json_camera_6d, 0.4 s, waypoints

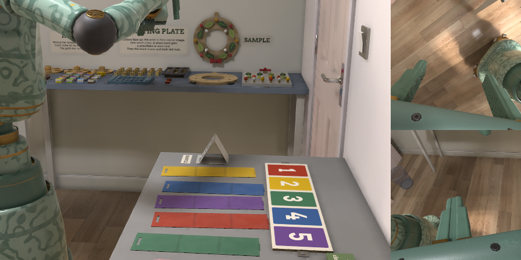R -160 -291 1562, -26 33 91, 95 -8 30, 0. L -97 -362 1696, 8 98 19, -79 18 -58, 79. Base. Camera 1200, 0 -96 -29
{"right": {"position": [-0.160, -0.291, 1.562], "rotation": [-0.168, -0.942, 0.291, 0.952, -0.078, 0.297], "gripper": 0.000}, "left": {"position": [-0.097, -0.362, 1.696], "rotation": [0.602, 0.107, -0.791, -0.795, 0.176, -0.581], "gripper": 0.079}, "base": [0.000, 0.000, 0.000]}

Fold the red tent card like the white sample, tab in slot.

{"right": {"position": [-0.160, -0.290, 1.561], "rotation": [-0.169, -0.942, 0.291, 0.952, -0.080, 0.297], "gripper": 0.000}, "left": {"position": [-0.074, -0.358, 1.717], "rotation": [0.911, -0.047, -0.410, -0.384, 0.264, -0.885], "gripper": 0.079}, "base": [0.000, 0.000, 0.000]}
